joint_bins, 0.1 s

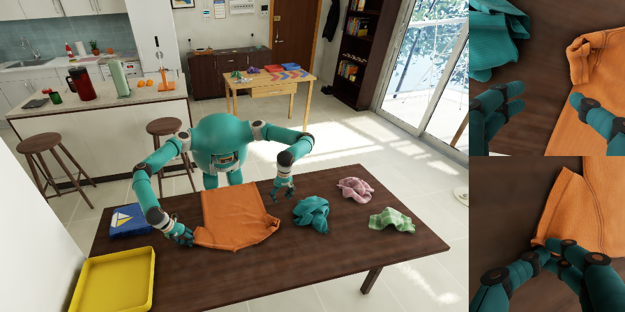R joints 109 68 -74 63 120 -79 -68, 646 -252 21, -1 46 -89, 9 89 46, 0, tips 0 -5 146, 12 6 148, -12 1 145. L joints 119 65 -64 86 -82 104 -28, 577 206 122, -1 0 -100, 21 -98 0, 50, tips 0 34 145, 12 -33 147, -12 -33 147. Torso joints 312. Base. Camera 1346 -147 959, -81 14 -58, 20 98 -5

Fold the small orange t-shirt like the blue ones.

128 126 128 122 128 126 125 1 128 128 128 128 128 128 128 128 128 128 128 128 127 128 128 128 102 128 128 128 128 128 128 128 128 128 128 126 130 128
